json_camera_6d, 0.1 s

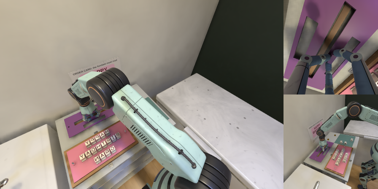R -336 153 804, 0 68 74, 57 60 -55, 17, tips 0 -9 140, 20 5 144, -20 4 144. Base. Camera 1544, 0 -68 -73
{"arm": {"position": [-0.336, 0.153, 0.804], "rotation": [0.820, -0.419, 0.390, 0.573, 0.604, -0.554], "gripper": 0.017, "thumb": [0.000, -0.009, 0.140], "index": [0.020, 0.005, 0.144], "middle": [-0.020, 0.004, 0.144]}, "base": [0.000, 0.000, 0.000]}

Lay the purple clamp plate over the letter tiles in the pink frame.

{"arm": {"position": [-0.336, 0.142, 0.791], "rotation": [0.820, -0.421, 0.388, 0.573, 0.617, -0.540], "gripper": 0.002, "thumb": [0.000, -0.005, 0.137], "index": [-0.003, -0.002, 0.132], "middle": [0.004, -0.001, 0.131]}, "base": [0.000, 0.000, 0.000]}
